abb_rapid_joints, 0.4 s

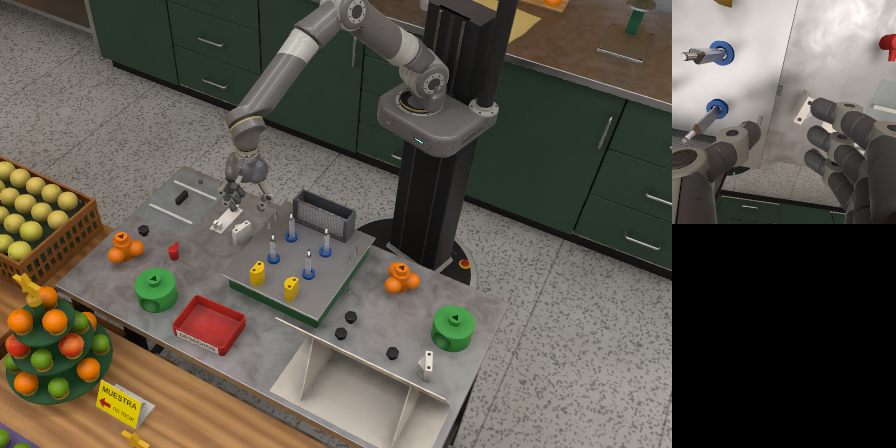R joints 22 41 20 86 -35 66 49, 673 -99 204, 0 -2 -100, 44 -90 2, 47, tips 0 -36 176, 30 34 178, 0 35 178, -30 34 178. Torso joints 811. Base. Camera 1547 1016 1572, -52 -46 -72, -70 72 4
MoveAbsJ [22.5,40.6,20.3,85.8,-35.2,66.1,48.6], vmax, fine, tool0;
g_MoveTo 47.2;
Set_thumb [0.0,-36.0,175.9];
Set_index [30.3,34.4,177.9];
Set_middle [0.0,34.6,177.9];
Set_ring [-30.3,34.5,178.0];
Set_torso [811.2];
Set_base [0.0,0.0,0.0];

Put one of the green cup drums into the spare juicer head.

MoveAbsJ [26.8,52.8,26.1,71.1,-43.5,72.2,12.8], vmax, fine, tool0;
g_MoveTo 47.9;
Set_thumb [0.0,-36.5,175.3];
Set_index [30.3,34.7,177.7];
Set_middle [0.0,34.9,177.9];
Set_ring [-30.3,34.4,177.8];
Set_base [-0.2,0.0,0.0];
